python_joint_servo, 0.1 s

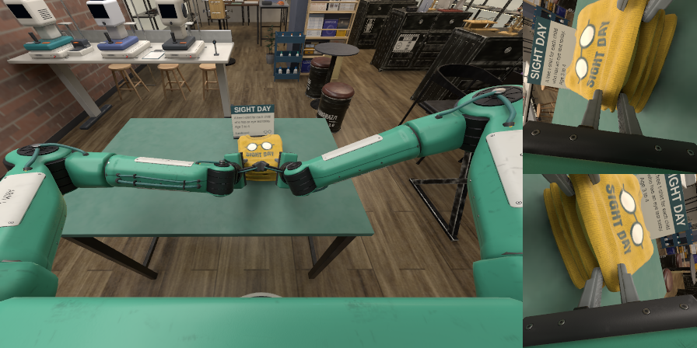R joints 98 29 -123 121 -162 65 33, 603 -59 96, 80 21 -57, 59 -11 80, 22. L joints 80 36 -101 121 16 -70 14, 601 62 96, 80 -22 -56, -59 -11 -80, 22. Torso joints 592. Base. Head 0 49. Camera 134 0 580, 66 0 -75, 0 -100 0
right.servo_j([1.719, 0.500, -2.141, 2.112, -2.820, 1.140, 0.577])
right.gripper.move(0.022)
left.servo_j([1.389, 0.627, -1.770, 2.120, 0.282, -1.222, 0.243])
left.gripper.move(0.022)
torso.move(0.592)
base.move(0.000, 0.000, 0.000)
head.move(0.001, 0.848)

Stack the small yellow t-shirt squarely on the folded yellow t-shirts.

right.servo_j([1.725, 0.500, -2.144, 2.125, -2.814, 1.146, 0.581])
left.servo_j([1.391, 0.629, -1.769, 2.132, 0.293, -1.230, 0.244])
torso.move(0.590)
